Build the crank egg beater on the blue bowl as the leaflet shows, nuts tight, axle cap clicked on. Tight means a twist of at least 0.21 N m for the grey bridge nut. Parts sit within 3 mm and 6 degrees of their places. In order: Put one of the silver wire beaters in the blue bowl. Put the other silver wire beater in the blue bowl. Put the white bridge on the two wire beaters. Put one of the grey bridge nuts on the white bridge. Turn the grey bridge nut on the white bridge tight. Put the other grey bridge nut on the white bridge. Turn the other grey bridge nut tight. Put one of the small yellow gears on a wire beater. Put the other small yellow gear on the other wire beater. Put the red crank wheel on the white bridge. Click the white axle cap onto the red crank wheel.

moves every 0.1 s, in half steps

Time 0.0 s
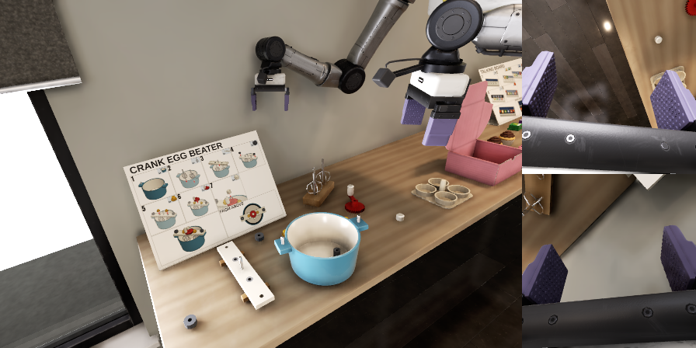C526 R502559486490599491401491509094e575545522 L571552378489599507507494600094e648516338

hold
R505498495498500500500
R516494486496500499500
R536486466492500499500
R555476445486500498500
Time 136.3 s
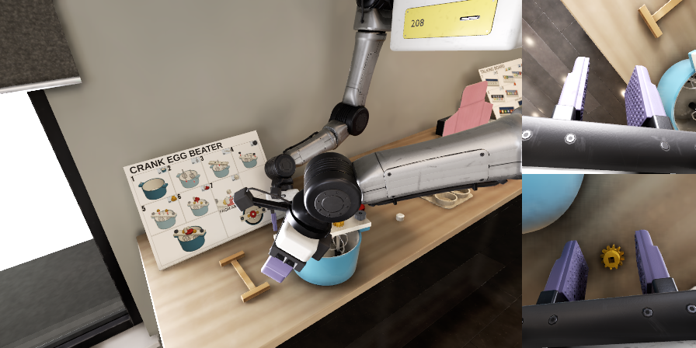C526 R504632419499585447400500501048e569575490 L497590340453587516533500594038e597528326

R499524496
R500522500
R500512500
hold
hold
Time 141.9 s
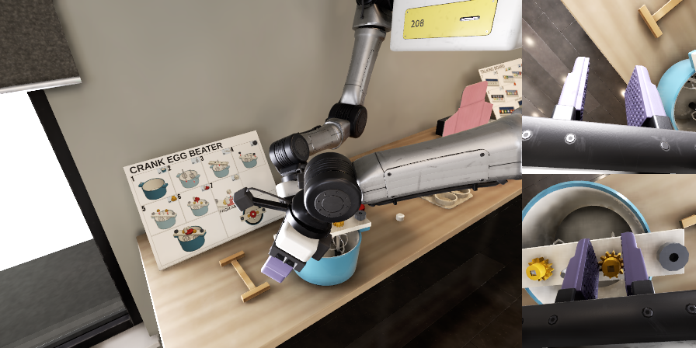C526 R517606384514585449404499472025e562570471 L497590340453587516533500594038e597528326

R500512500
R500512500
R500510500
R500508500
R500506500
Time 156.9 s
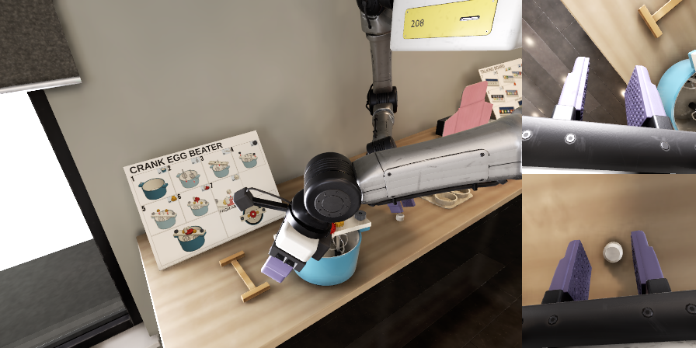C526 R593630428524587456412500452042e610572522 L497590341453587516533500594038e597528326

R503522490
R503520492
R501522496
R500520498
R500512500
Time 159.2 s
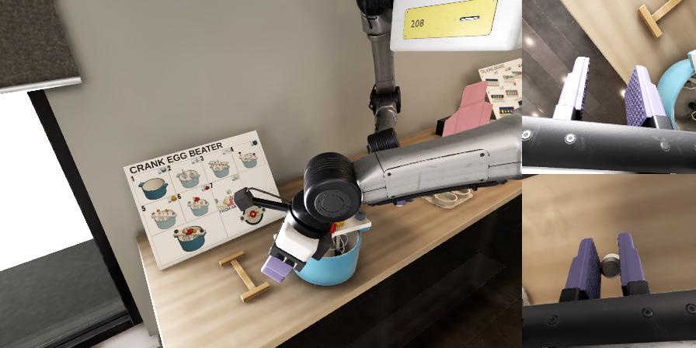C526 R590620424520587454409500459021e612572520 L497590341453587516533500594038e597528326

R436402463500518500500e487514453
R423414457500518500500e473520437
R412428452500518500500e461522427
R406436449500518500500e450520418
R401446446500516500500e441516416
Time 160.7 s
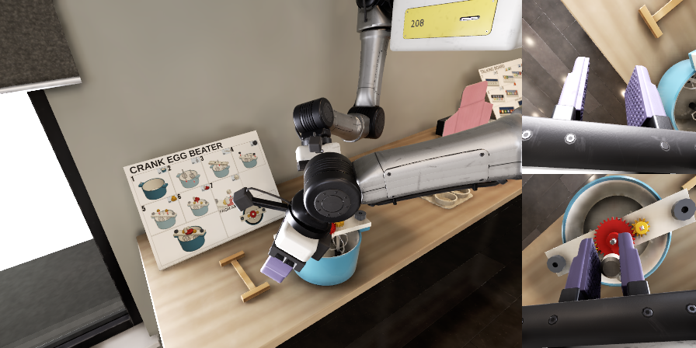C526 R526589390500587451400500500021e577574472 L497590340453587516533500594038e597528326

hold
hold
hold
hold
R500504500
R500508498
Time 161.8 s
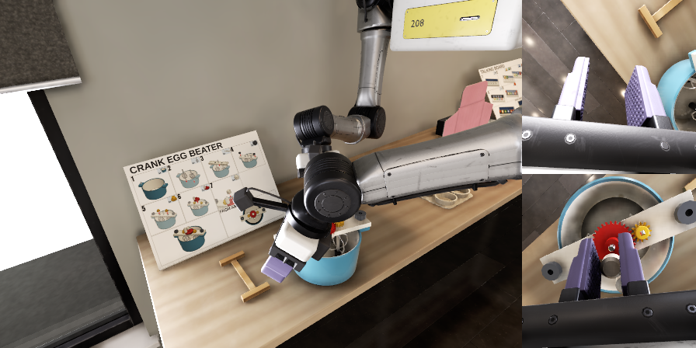C526 R526592389499587451400499501021e577574472 L497590340453587516533500594038e597528326

R501510496
R501510494
R499510496
R499510496
R499510496
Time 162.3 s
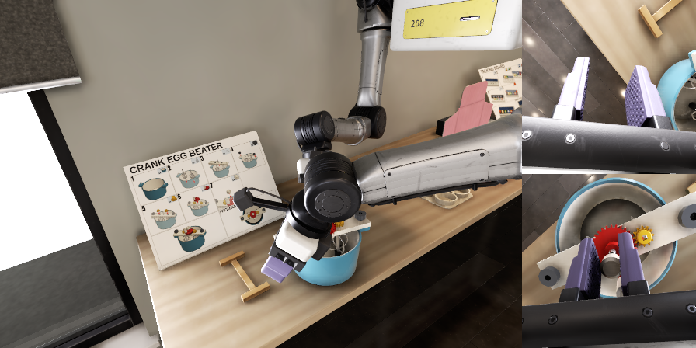C526 R526595388499587451400499500021e578574471 L497590340453587516533500594038e597528326

R501510494
R499508494
R499510496
R500510498
R502510498
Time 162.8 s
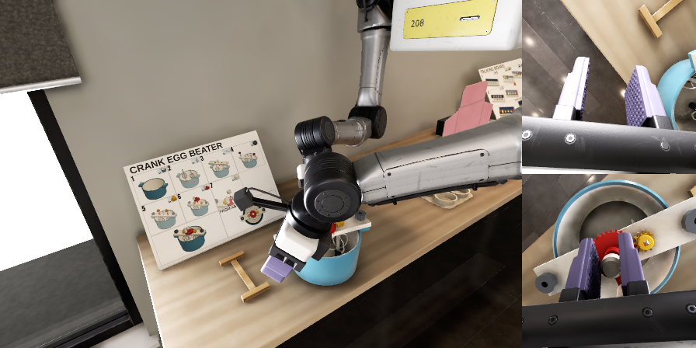C526 R526598387499587451400499501021e578574471 L497590340453587516533500594038e597528326

R500510498
R500512498
R500512500
R500512500
R500512500e495502507
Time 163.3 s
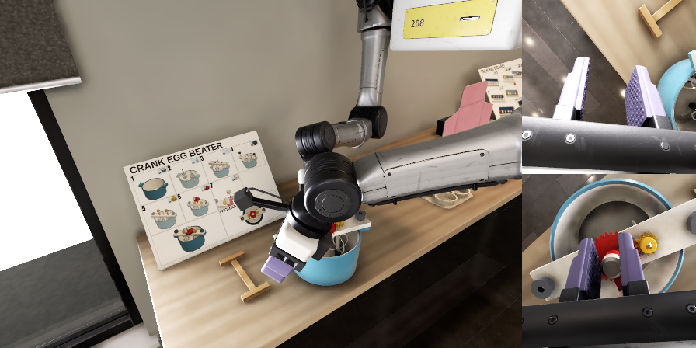C526 R526601386499587451400500501021e578574471 L497590340453587516533500594038e597528326

R500510500
R500514500
hold
hold
R498508500
R498504500
R498500500
R498496500
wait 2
R498496500500500500510
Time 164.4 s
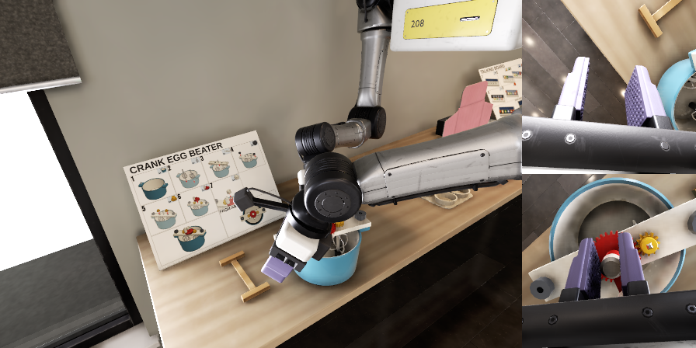C526 R526601386499587451400500500021e577574471 L497590340453587516533500594038e597528326

R498496500500500500507
hold
hold
hold
hold
hold
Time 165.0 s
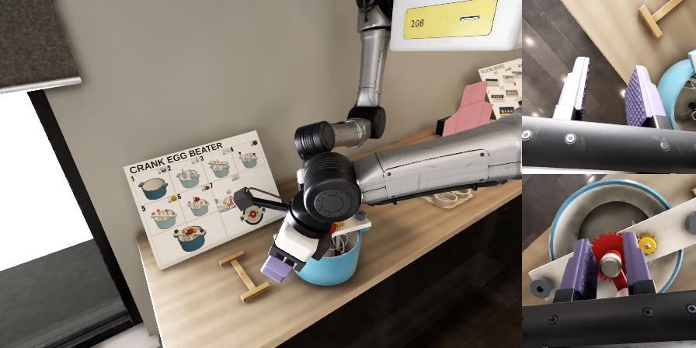C526 R526600386499587451400500501028e577574471 L497590340453587516533500594038e597528326

hold
hold
R500488500
R500470500500500500538
R503446504
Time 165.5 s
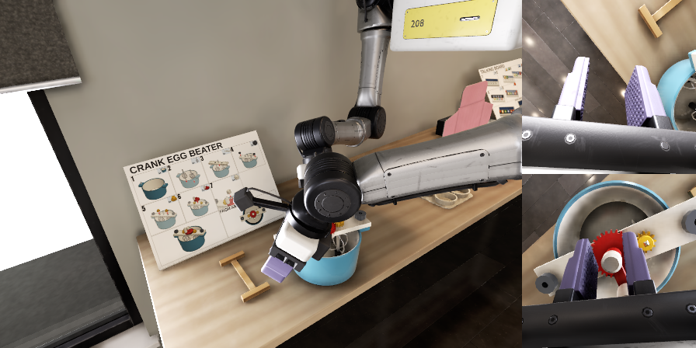C526 R526596387499587451400500501028e577574471 L497590340453587516533500594038e597528326

R505428507
R508406515e491496491
R511392519e486494488
R513394522e486492484
R513408520500500498500e487492480
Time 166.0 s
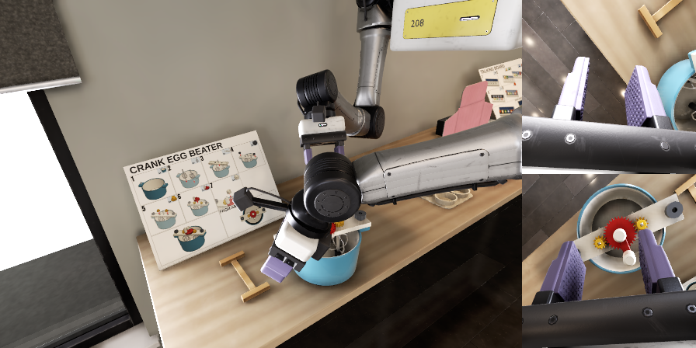C526 R529571391499587450400499501059e575573468 L497590340453587516533500594038e597528326

R510434515e487492484
R505458507
R503480504
hold
hold
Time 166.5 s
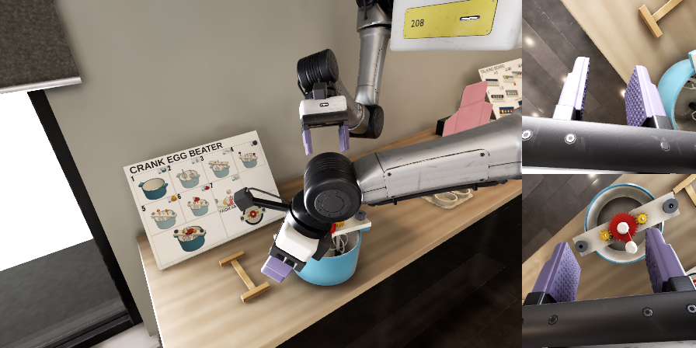C526 R530563393500587450400500501066e573571465 L497590340453587516533500594038e597528326

hold
hold
hold
hold
hold
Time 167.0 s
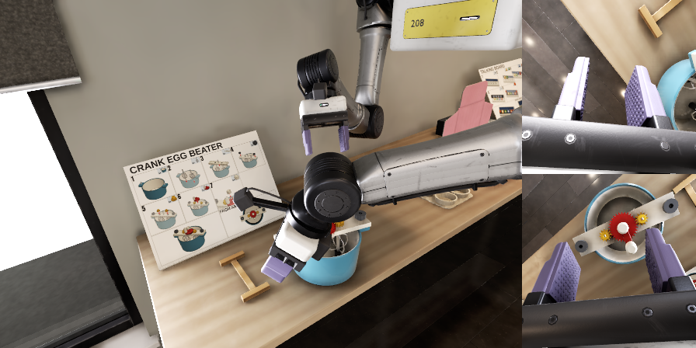C526 R530563393500587450400500501066e573571465 L497590340453587516533500594038e597528326

hold
hold
hold
hold
hold
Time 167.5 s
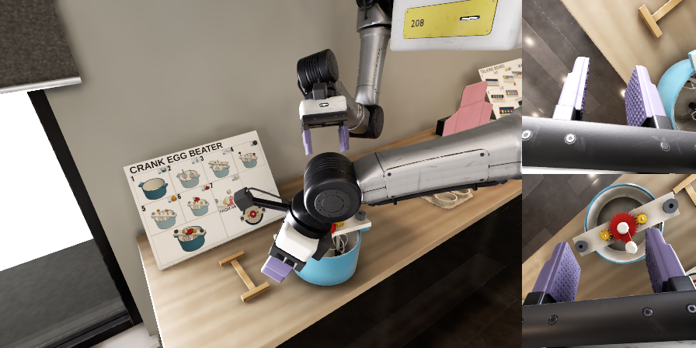C526 R530563393500587450400500501066e573571465 L497590340453587516533500594038e597528326

done
